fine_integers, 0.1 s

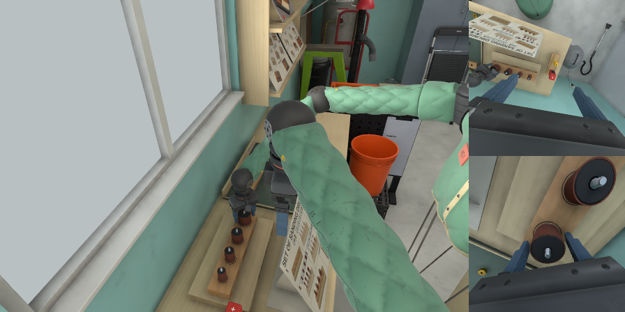R 823 -62 103, 0 0 -100, 77 64 0, 69. L 619 318 584, 0 0 -100, 0 100 0, 110. Base. Camera 581 770 1058, 25 -77 -59, -96 -26 -6
82306,-6174,10263,13301,28450,-36,6929,61925,31763,58366,15,-31392,-7,11000,0,0,0

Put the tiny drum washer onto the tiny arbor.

82313,-6173,10408,13285,28477,-22,6929,61925,31746,58364,14,-31389,-3,11000,3,0,2
